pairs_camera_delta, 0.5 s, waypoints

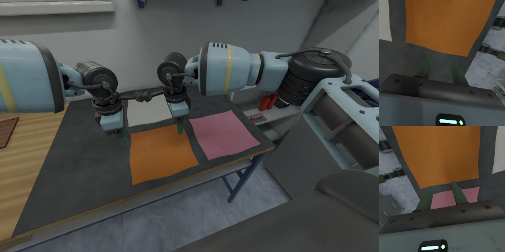R -42 -1 508, 0 71 70, -32 -66 68, 45. L -219 38 467, -1 71 70, 32 67 -67, 45. Base. Head -18 45. Camera 483, 0 -70 -71

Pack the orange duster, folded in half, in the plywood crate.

R: position x=+7 y=+56 z=+80 rotation rx=+0.1 ry=-0.6 rz=-0.7 | L: position x=+7 y=+57 z=+79 rotation rx=+0.1 ry=-0.9 rz=-0.3 | base forward=+0 left=+0 turn_left=+0.0
